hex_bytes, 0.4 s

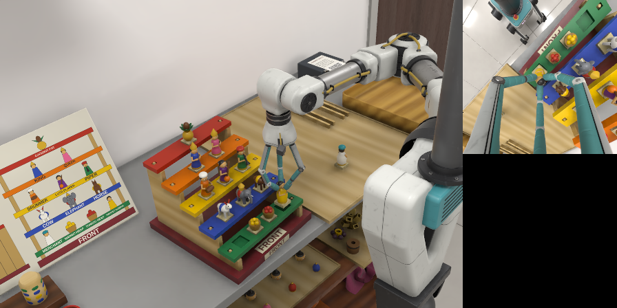R 51 884 1100, -1 100 1, -86 -1 52, 14, tips 0 -13 199, 11 7 199, -12 7 199. Base. Camera 1028, -5 57 82, 100 9 0

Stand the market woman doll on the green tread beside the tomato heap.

8027FB8128058067E6FFF800800800800800800800800800800800800
